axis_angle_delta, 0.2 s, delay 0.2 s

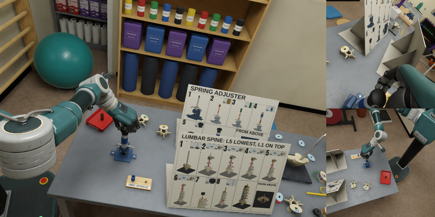R 549 -134 180, 0 1 -100, 96 -28 0, 28, tips 15 25 124, 24 68 125, 6 69 125, -10 40 62, -21 40 55. Base. Camera 426 -710 846, 31 67 -67, 95 -27 16

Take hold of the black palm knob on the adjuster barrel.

position: 0.2 0.1 -0.2; rotation: 0.00 0.02 -1.00 50.3; gripper: 1.3; thumb: 0.5 3.9 -1.8; index: -0.3 -2.1 -0.7; middle: -0.1 -2.2 -1.0; ring: 0.0 0.1 -0.5; little: 0.0 0.1 -0.3
base: 0.0 0.0 0.0
